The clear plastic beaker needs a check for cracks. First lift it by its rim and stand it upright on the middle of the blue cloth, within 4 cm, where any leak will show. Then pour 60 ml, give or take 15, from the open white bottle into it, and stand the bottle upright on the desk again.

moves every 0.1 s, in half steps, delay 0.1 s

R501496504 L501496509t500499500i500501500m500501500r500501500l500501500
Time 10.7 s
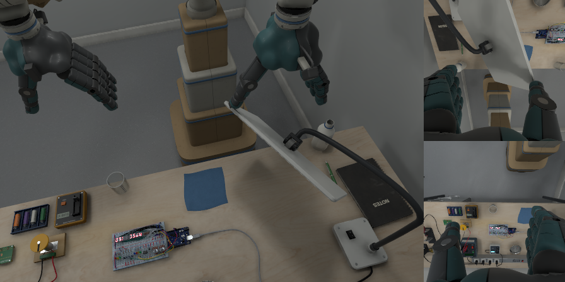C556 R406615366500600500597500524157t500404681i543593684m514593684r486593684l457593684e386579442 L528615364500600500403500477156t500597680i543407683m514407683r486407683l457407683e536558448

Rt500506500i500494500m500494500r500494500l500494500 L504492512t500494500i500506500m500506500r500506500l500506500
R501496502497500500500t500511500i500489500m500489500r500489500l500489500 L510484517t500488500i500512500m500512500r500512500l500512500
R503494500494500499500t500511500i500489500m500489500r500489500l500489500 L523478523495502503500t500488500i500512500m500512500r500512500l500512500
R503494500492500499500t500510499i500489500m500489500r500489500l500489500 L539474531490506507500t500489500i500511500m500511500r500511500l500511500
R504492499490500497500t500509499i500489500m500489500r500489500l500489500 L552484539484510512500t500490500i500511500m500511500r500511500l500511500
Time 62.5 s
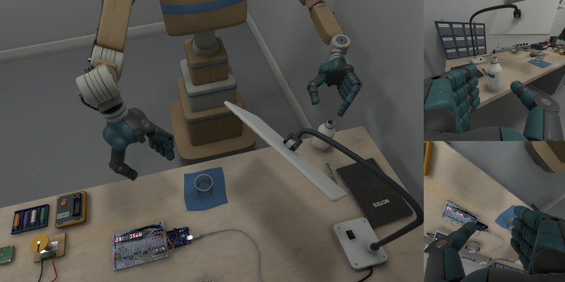C556 R440669353518597484567500575084t500444680i543553684m514553684r486553684l457553684e402646431 L594689420471514405404501530074t500552680i543451684m514451684r486451684l457451684e593663561

hold
hold
hold
hold
hold
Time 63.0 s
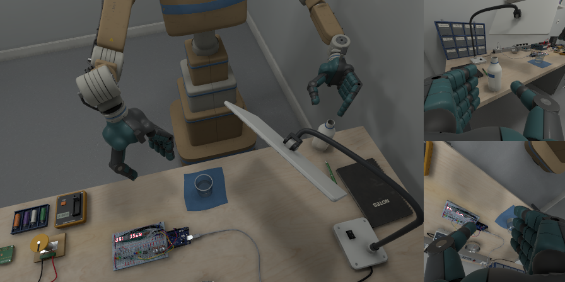C556 R440669353518597484567500575084t500444680i543553684m514553684r486553684l457553684e402646431 L594689420471514405404501530074t500552680i543451684m514451684r486451684l457451684e593663561

done
